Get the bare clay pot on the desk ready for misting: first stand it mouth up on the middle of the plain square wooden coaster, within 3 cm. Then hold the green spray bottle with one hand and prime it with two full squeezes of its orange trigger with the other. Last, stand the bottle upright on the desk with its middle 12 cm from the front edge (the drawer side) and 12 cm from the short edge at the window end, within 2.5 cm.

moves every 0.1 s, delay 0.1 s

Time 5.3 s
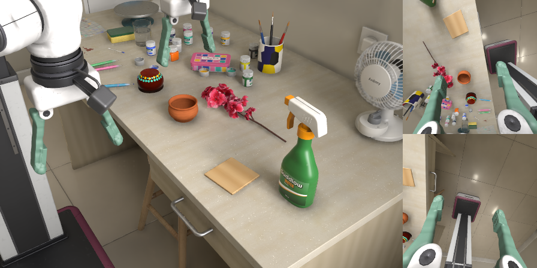C536 R455597371500600500417500444100e399558383 L493596450500600500417500444100e489557511

hold
R500497500 L500497500
R500491500e500491500 L500491500e500491500
R499484500e500484500 L500484500e500484500
R499478500e500478500 L499477500e500478500
R499474500e500474500 L499473500e500474500
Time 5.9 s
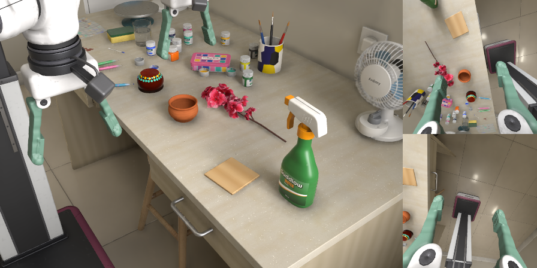C536 R456591371500600500417500444100e399554383 L493591450500600500417500444100e489553511

R500474500e500474500 L499474500e500475500
R500476500e500477500 L499477500e500477500
R500478500e500479500 L500479500e500479500
R500480500e500481500 L500481500e500481500
R500484500e500484500 L500484500e500484500
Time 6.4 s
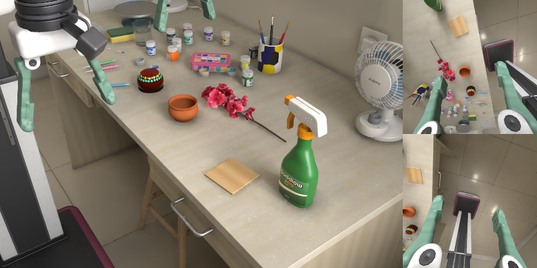C536 R455578371500600500417500444100e399540383 L493578450500600500417500444100e489540510

R500490500e500489500 L500490500e500488500
hold
L500500500
hold
hold
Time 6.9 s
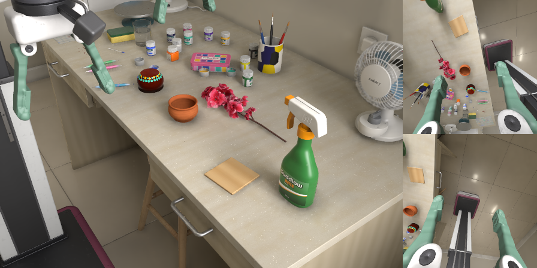C536 R455574371500600500417500444100e399535383 L493574450500600500417500444100e489535511

hold
L502510498498498500500
L504523495496495499500
L506536494495492499500
L507545494494489498500
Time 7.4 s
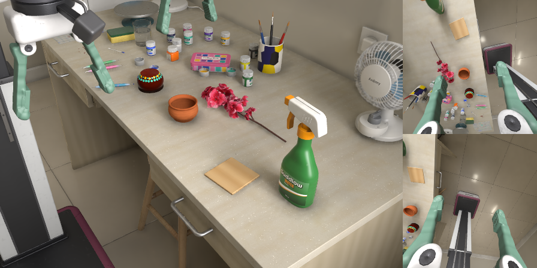C536 R455574371500600500417500444100e399535383 L494581449501600496420498440100e489539511

L505549498493487498500
L502549502493486497500
L499547507493484496500
L496544512494483496500
L495540517495483496500
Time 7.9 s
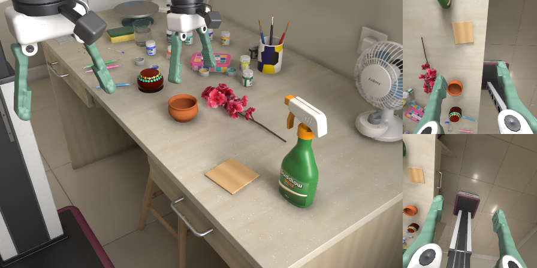C536 R456574371500600500417500444100e399535383 L496606449506599485437492423100e479566516

L494537520496483496500
L492532524497483495500
L491529527499482495500
L489525530500482495500
L488521533501483494500
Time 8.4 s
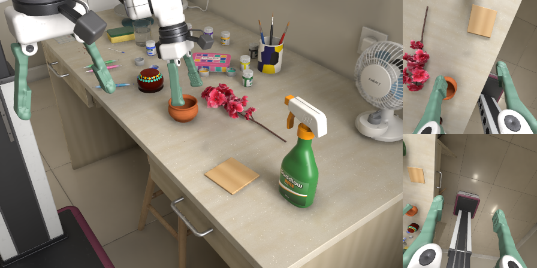C536 R456574371500600500417500444100e399535383 L492627463520596483468490406100e456584526

L487517535502484493500
L486514536503484494500
L485511537504484494500
L485508535505485494500
L488504528504489495500
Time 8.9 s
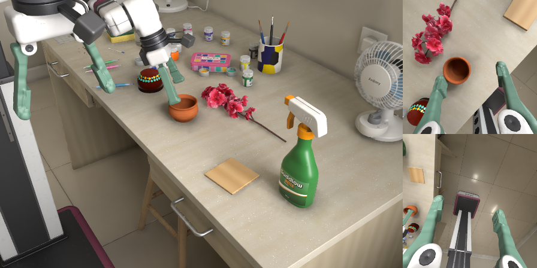C536 R456574371500600500417500444100e399535383 L485635481534594494495496400100e430590532

L491502519503493496500
L496501510502496498500
hold
hold
hold
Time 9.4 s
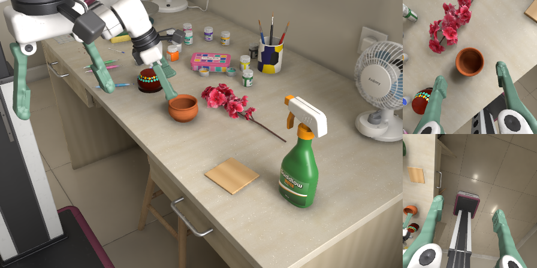C536 R456574371500600500417500444100e399535383 L482636490539592503508500400100e419590533

L503508500
L506516500
L510523500
L512527501
L511526501
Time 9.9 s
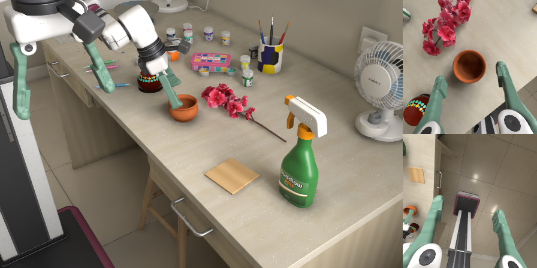C536 R455574371500600500417500444100e399535383 L485644490539592503507500400100e420592531

L509522501
L507517500
L505513500
L503507501
hold
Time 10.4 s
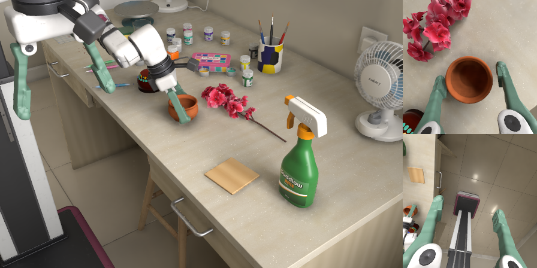C536 R456574371500600500417500444100e399535383 L489654490539592503507500400100e422594528

hold
L500499500500500500473
hold
hold
hold
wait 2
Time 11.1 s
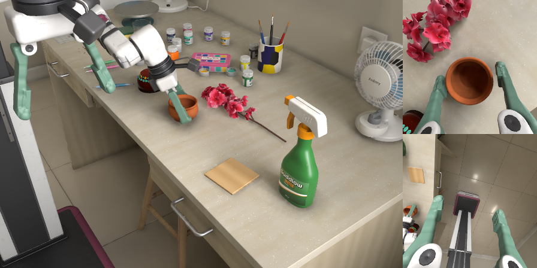C536 R456574371500600500417500444100e399535383 L490655490539592503507500400095e422594528

hold
hold
hold
hold
L500499500
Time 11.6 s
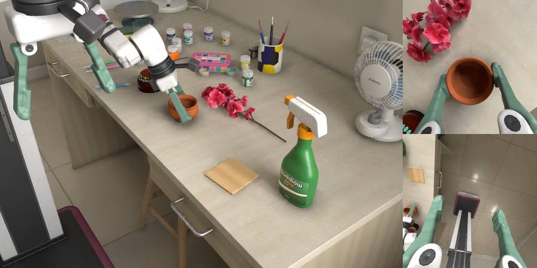C536 R456574371500600500417500444100e399535383 L490655490539592503507500400083e422594528

L500490498
L501481496
L502479496
L501481496
L501488498
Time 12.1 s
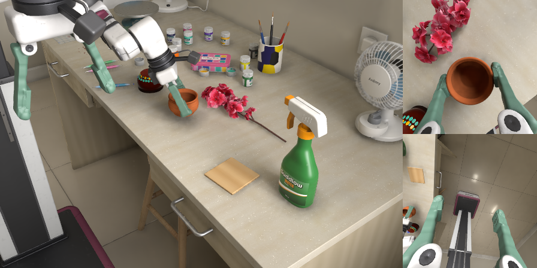C536 R456574371500600500417500444100e399535383 L490648489539592503507500400083e425593530

hold
L500500500
hold
L500500498
L505498489500501500500
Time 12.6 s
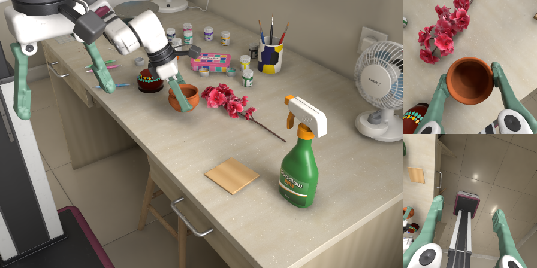C536 R456574371500600500417500444100e399535383 L490645488539592503507500400083e426592530

L510497479
L516497467500501500500
L521496457500502500500
L522496454500503500500
L523496453500502500500
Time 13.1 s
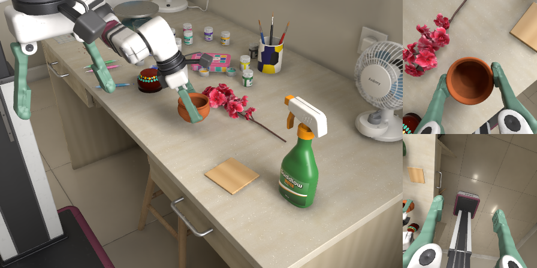C536 R456574371500600500417500444100e399535383 L497644474539592502505500400083e434599517

L523497453500502500500
L522499454500502500500
L522500454500502499500
L522501454499502499500
L522503454499503500500
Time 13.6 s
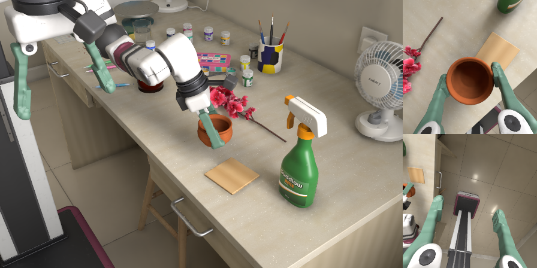C536 R456574371500600500417500444100e399535384 L511644445539592501501501400083e446604490

R499500500 L521506457
L514514471
L506520485499501499500
L502519495
L500513501500500499517
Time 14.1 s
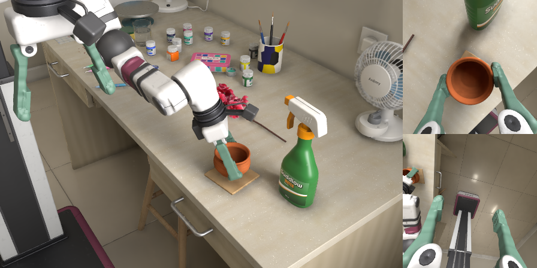C536 R456574370500600500417500444100e399535383 L518651428539592499498500400083e452600470

L499507502500500500500
hold
hold
hold
hold
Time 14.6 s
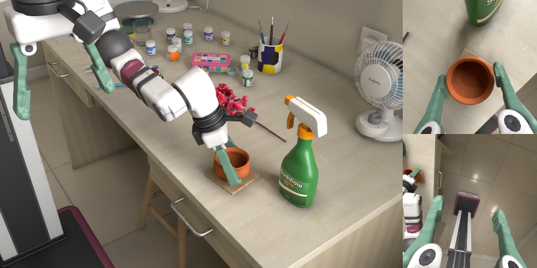C536 R456574371500600500417500444100e399535383 L518653429539592499498500400095e452600470

hold
hold
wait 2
L496490500
L493479499500500499500
L492468496500498498500
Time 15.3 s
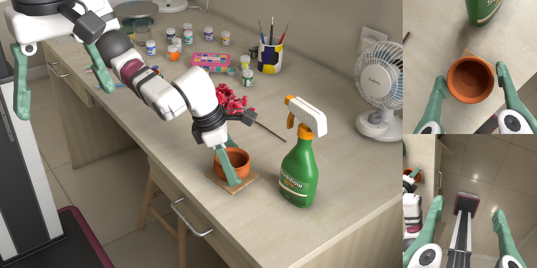C536 R456574371500600500417500444100e399535383 L518652429539592499498500400100e451601470

L496462491501496495500
L509470483502493491500
L523482477502490488500
L530488474502489487500
L531490474502489487500
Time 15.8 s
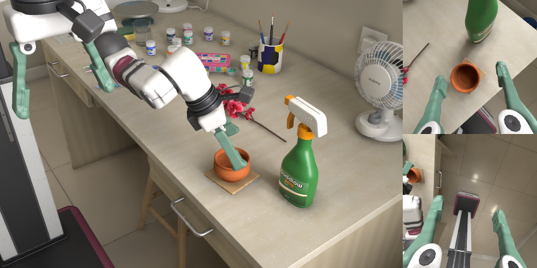C536 R455574371500600500417500444100e399535383 L520636422550586505508501400100e452598462

L529489475502490487500
L525489477501491487500
L519492482501493490500
L513495488501496493500
L507497494500498496500
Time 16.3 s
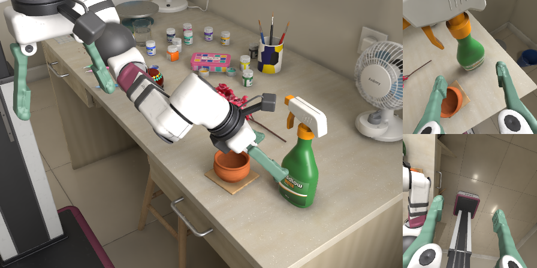C536 R455574371500600500417500444100e399535383 L535631409566573519527501404100e458585442

hold
hold
hold
hold
R500501499
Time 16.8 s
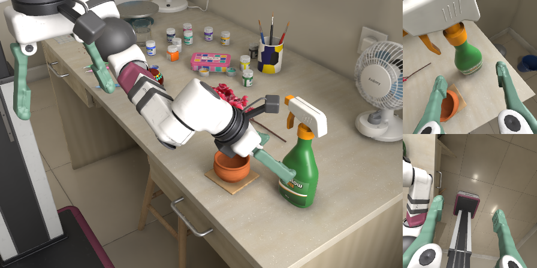C536 R456574371500600500417500444100e399535383 L537630408568570520529500404100e458582440

R500504500 L500499500
R500507500e500508500 L500499500e500508502
R500510500e500511500 Le501514503
R500512500e500513500 Le501516503
R500514500e500515500 Le501515502
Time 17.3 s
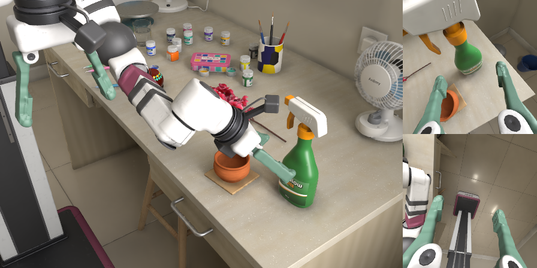C536 R456577371500600500417500444100e399538383 L537630408568571520529500404100e458585441

R500517500e500517500 Le502517502
R500518500e500519500 L500499500e502518501
R499519500e500520500 Le503518501
R499519500e500520500 Le503517500
R500520500e500520500 Le503517500
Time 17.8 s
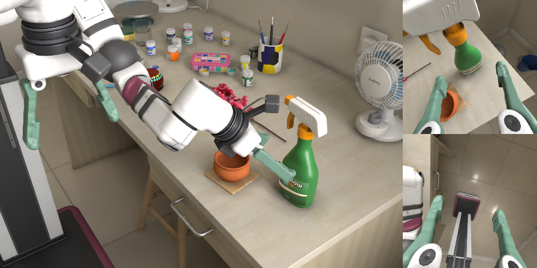C536 R455587371500600500417500444100e399548383 L537630408568571520529500404100e459595442

R500520500e500520500 Le503517499
R500520501e500520500 Le504516499
R500519501e500519500 Le504515498
R500517500e500518500 L500500500e504515498
R500515500e500516500 Le504514498
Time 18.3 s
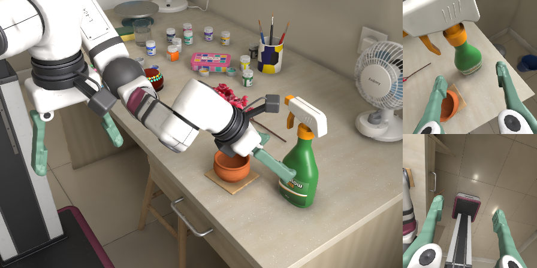C536 R456599371500600500417500444100e399559383 L537630408568571520529500404100e461604441

R500513500e500514500 Le503510498
R499511500e500511500 Le502507499
R499509500e500509500 Le502506499
R500506500 L499501500
hold
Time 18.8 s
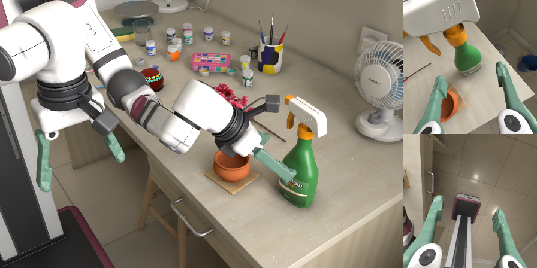C536 R455606371500600500417500444100e399567383 L537630408568570520529500404100e463610440

hold
hold
L506507503
L513515505
L519521507
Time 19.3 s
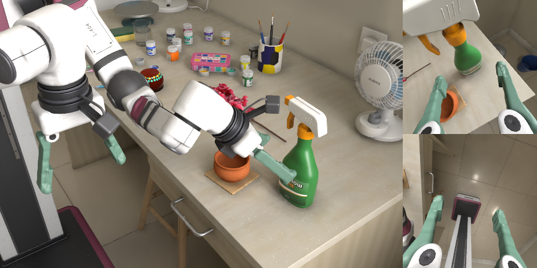C536 R456606371500600500417500444100e399567383 L537630408568570520529500404100e463610441

L522523508
L521522508
L518519506
L514515505
L510512504
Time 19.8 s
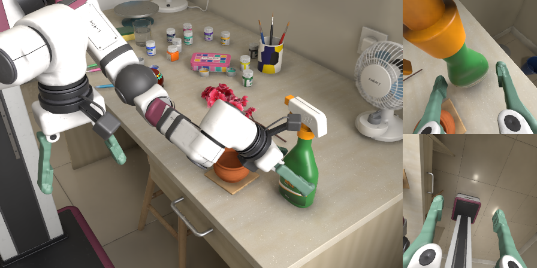C536 R456606371500600500417500444100e399567383 L549643412568571521529500404100e467607441

L506506502500501501500
hold
hold
L499500500500500500475
hold
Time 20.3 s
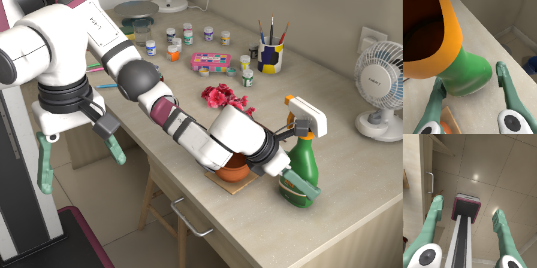C536 R456606371500600500417500444100e399567383 L552646413567571520528501404100e468604441

hold
hold
hold
hold
hold
hold
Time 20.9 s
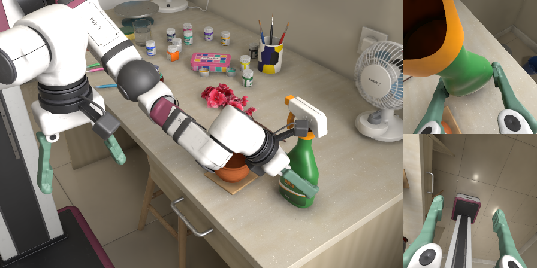C536 R456606371500600500417500444100e399567383 L552646413567571520528501404082e468605441

hold
hold
L500498500
L500490500
L500480500
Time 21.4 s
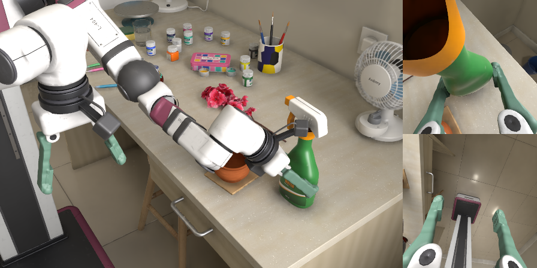C536 R456606371500600500417500444100e399567383 L551646413567571520528501404081e468605441

L500475500
L499476500
L498484500
hold
hold
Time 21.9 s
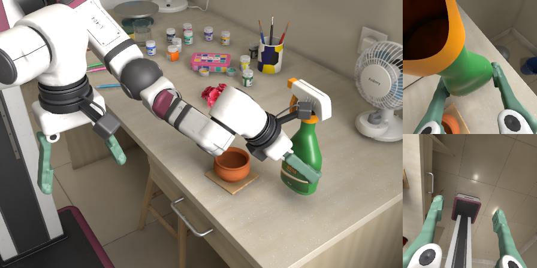C536 R456606370500600500417500444100e399567383 L552637413567571520528501404081e470604442

hold
hold
hold
L498496500
hold
hold
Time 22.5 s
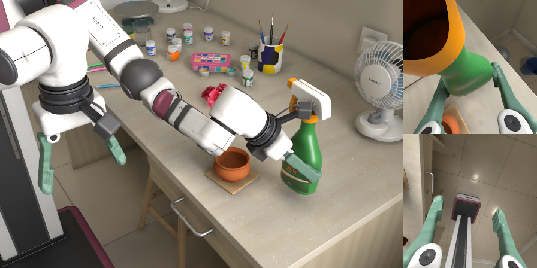C536 R456606370500600500417500444100e399567383 L552637413567571520528501404081e470604442

hold
L495490499500504499490
L490483497500508499500
L486479496499512500500
L483478495500516500500
L482480496500518500500
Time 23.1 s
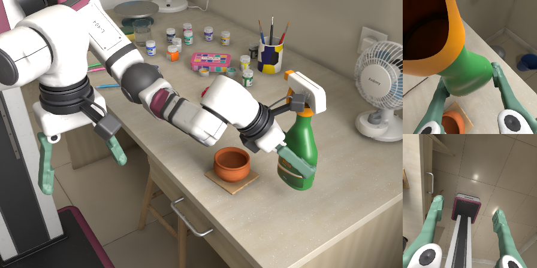C536 R456606370500600500417500444100e399567383 L548631412569571512517500401081e469609446

L482484495500519500500
L482486495500519500500
R499500501500500500478 L481488495500518500500
R501500503502502498500 L481490494500518500500
R503499505504505496500 L482491494500518499500
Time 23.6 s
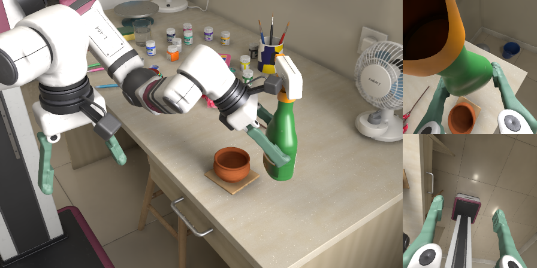C536 R456606370500600500417500444100e399567383 L539624409570571490485500401081e467617456

R505498506505508495500 L482492495500518500500
R506498508507510495500 L481493495500519500500
R507497509509510494500 L481493495500519500500
R507496510510511494500 L481493495499519500500
R507495509510511494500 L481493495499519500500
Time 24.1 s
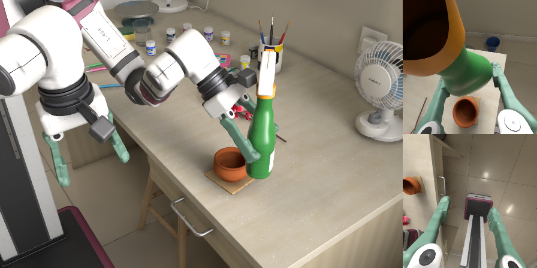C536 R459606374508599509411512456078e398568382 L530621407562571466452500412081e467620464

R507495509510511494500 L481493495500519500500
R507494509510511495500 L481493494500519500500
R506494509510511496500 L481493495500518500500
R505493508511510496500 L481492495499518500500
R506492508511510496500 L480493495499519501500
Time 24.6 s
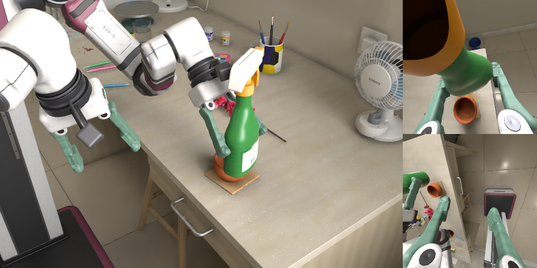C536 R463603379522594524406527480078e396571381 L520618404547571447425501434081e471619474

R505491507511511496500 L480493496500519501500
R504491507512511497500 L480493496500519500500
R504491507512510497500 L480493496500519500500
R504490506512509498500 L480493496499519500500
R504489505512509498500 L480493496499518500500
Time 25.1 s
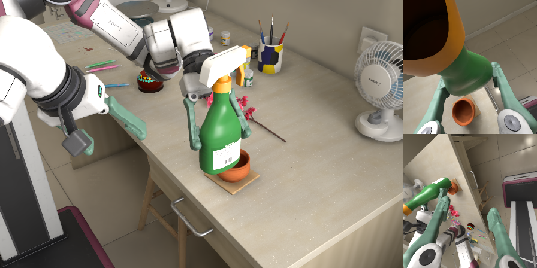C536 R467598383536584540407536509078e394574379 L508615401523571433405500468081e477614483

R504489506513509498500 L481493496500518500500
R503489505513509499500 L481492496500519501500
R502488504513509499500 L480493497500519501500
R501488503513509499500 L480493497499518500500
R501487503513508499500 L481493497499518500500
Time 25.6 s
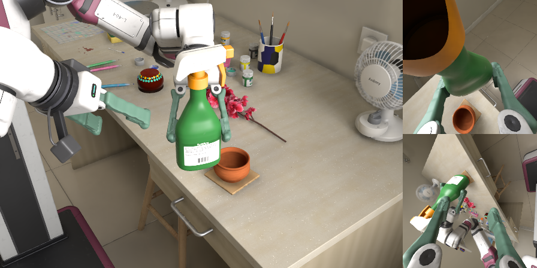C536 R470592386546572552412533534078e393576378 L498612399498571430400500503081e482608487

R501487503513508500500 L481493497500518500500
R501487502514508500500 L481493497500518500500
R501487501514507500500 L481493498500518500500
R500486501514507501500 L481493498500518500500
R499486501514507501500 L481493498500518500500
